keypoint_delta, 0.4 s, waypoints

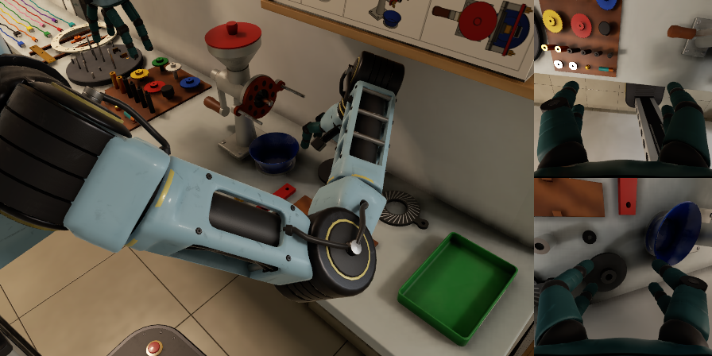R 76 540 623, -26 92 31, -64 -40 66, 76, tips 19 -46 131, 19 46 131, -19 46 131, -19 -46 131. L -334 372 831, 0 100 0, 76 0 -65, 112, tips 19 66 131, 19 -66 131, -19 -66 131, -19 66 131. Base. Camera 595, -6 69 72, 100 8 0

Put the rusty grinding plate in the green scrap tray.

R509489465411465588449380548t500500500i500500500m500500500r500500500 L500500500500500501500500501 B500500500
